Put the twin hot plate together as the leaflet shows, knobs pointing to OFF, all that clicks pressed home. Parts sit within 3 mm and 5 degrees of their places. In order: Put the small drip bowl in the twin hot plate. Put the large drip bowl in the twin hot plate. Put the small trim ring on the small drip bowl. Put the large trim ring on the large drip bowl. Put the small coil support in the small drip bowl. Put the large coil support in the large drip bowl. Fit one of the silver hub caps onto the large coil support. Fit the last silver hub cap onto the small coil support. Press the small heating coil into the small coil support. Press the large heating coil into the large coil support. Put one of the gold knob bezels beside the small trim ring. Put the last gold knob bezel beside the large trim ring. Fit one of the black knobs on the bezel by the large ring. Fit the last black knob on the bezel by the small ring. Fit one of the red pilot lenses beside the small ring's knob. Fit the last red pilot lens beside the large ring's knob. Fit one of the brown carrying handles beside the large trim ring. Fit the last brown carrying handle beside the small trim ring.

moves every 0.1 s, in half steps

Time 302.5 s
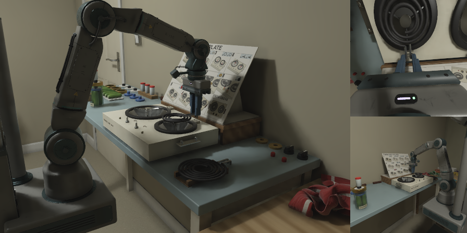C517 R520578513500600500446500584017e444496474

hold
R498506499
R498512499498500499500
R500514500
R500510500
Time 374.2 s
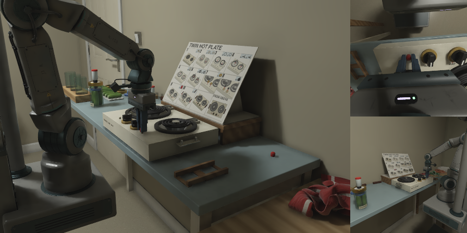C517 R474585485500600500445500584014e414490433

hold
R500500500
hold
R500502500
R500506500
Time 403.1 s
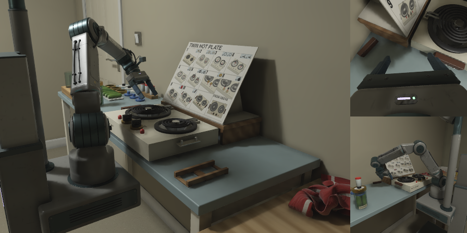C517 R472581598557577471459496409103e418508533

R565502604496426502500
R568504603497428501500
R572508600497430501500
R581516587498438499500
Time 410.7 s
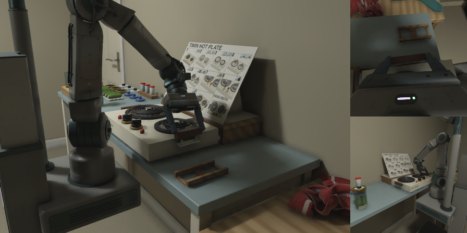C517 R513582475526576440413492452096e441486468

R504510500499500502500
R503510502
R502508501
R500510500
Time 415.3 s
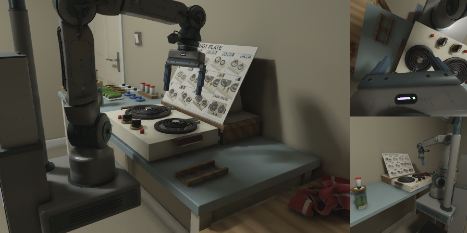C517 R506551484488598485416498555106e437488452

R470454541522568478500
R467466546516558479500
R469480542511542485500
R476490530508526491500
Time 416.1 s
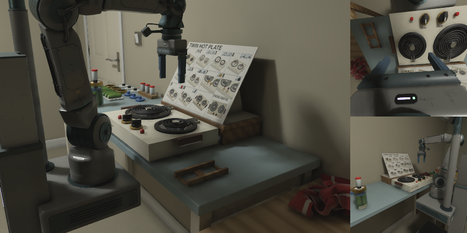C517 R498544494500600500446500584106e427491442

hold
hold
hold
hold
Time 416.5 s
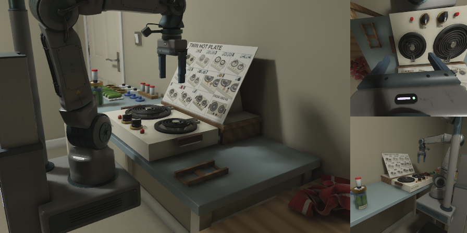C517 R498544494500600500446500584106e427491442

hold
hold
hold
hold
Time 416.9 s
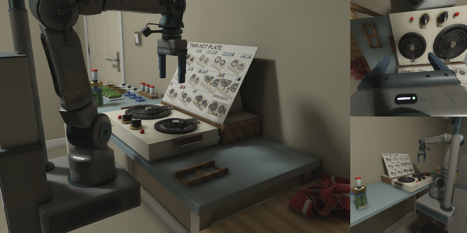C517 R498544494500600500446500584106e427491442

done
